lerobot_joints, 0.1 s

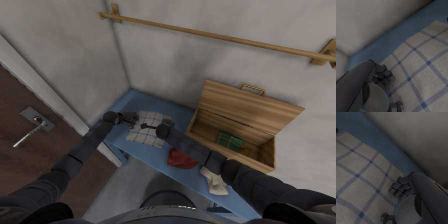R joints 27 5 -60 81 -9 -76 74, 518 24 20, 3 6 -100, 98 -21 2, 44, tips 14 18 124, 21 76 125, 4 77 125, -12 77 122, -27 78 109. L joints 20 30 -31 83 35 -49 5, 570 215 20, 0 -6 -100, -95 31 -2, 44, tips 15 -17 125, 21 -76 125, 4 -76 125, -13 -77 122, -28 -79 109. Torso joints 771. Base. Head 0 52. Camera 125 0 716, 61 0 -79, 0 -100 0
{"right_j1.pos": 27.4, "right_j2.pos": 5.0, "right_j3.pos": -60.1, "right_j4.pos": 81.1, "right_j5.pos": -9.3, "right_j6.pos": -75.6, "right_j7.pos": 74.4, "right_grip.pos": 45, "right_thumb_x.pos": 14.5, "right_thumb_y.pos": 17.9, "right_thumb_z.pos": 123.9, "right_index_x.pos": 21.2, "right_index_y.pos": 76.3, "right_index_z.pos": 125.3, "right_middle_x.pos": 3.8, "right_middle_y.pos": 76.7, "right_middle_z.pos": 125.0, "right_ring_x.pos": -12.4, "right_ring_y.pos": 76.8, "right_ring_z.pos": 121.8, "right_little_x.pos": -27.5, "right_little_y.pos": 78.4, "right_little_z.pos": 109.0, "left_j1.pos": 19.8, "left_j2.pos": 29.8, "left_j3.pos": -30.8, "left_j4.pos": 82.9, "left_j5.pos": 35.2, "left_j6.pos": -49.0, "left_j7.pos": 5.5, "left_grip.pos": 46, "left_thumb_x.pos": 14.9, "left_thumb_y.pos": -17.4, "left_thumb_z.pos": 124.5, "left_index_x.pos": 20.9, "left_index_y.pos": -76.4, "left_index_z.pos": 125.3, "left_middle_x.pos": 3.8, "left_middle_y.pos": -76.4, "left_middle_z.pos": 125.2, "left_ring_x.pos": -12.6, "left_ring_y.pos": -76.7, "left_ring_z.pos": 121.7, "left_little_x.pos": -27.6, "left_little_y.pos": -78.7, "left_little_z.pos": 109.2, "t1.pos": 771.4, "forward.pos": 0.0, "left.pos": 0.0, "turn_left.pos": 0.0, "pan.pos": 0.0, "tilt.pos": 52.1}

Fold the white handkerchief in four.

{"right_j1.pos": 27.4, "right_j2.pos": 4.9, "right_j3.pos": -60.1, "right_j4.pos": 80.6, "right_j5.pos": -9.3, "right_j6.pos": -75.3, "right_j7.pos": 74.4, "right_grip.pos": 46, "right_thumb_x.pos": 14.6, "right_thumb_y.pos": 17.8, "right_thumb_z.pos": 123.9, "right_index_x.pos": 21.2, "right_index_y.pos": 75.8, "right_index_z.pos": 125.3, "right_middle_x.pos": 3.8, "right_middle_y.pos": 76.7, "right_middle_z.pos": 125.0, "right_ring_x.pos": -12.4, "right_ring_y.pos": 76.8, "right_ring_z.pos": 121.7, "right_little_x.pos": -27.5, "right_little_y.pos": 78.6, "right_little_z.pos": 109.0, "left_j1.pos": 20.0, "left_j2.pos": 29.6, "left_j3.pos": -30.8, "left_j4.pos": 82.4, "left_j5.pos": 35.3, "left_j6.pos": -48.7, "left_j7.pos": 5.3, "left_grip.pos": 46, "left_thumb_x.pos": 15.0, "left_thumb_y.pos": -17.1, "left_thumb_z.pos": 124.5, "left_index_x.pos": 20.8, "left_index_y.pos": -76.4, "left_index_z.pos": 125.3, "left_middle_x.pos": 3.8, "left_middle_y.pos": -75.7, "left_middle_z.pos": 125.2, "left_ring_x.pos": -12.5, "left_ring_y.pos": -76.8, "left_ring_z.pos": 121.7, "left_little_x.pos": -27.6, "left_little_y.pos": -78.9, "left_little_z.pos": 109.2, "t1.pos": 771.4, "forward.pos": 0.0, "left.pos": 0.0, "turn_left.pos": 0.0, "pan.pos": 0.0, "tilt.pos": 52.1}
